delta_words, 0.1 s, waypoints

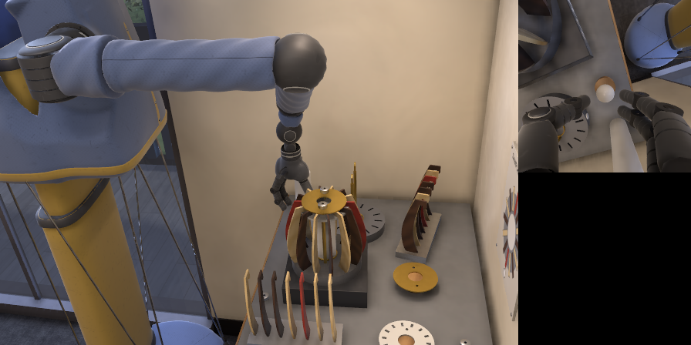R 20 952 1401, 0 100 0, -81 0 58, 47, tips 0 -36 177, 15 34 178, -15 34 178. Base. Camera 1071, -5 51 86, 100 10 0

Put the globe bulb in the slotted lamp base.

R down 20t500500500i500500500m500500500 B500500499
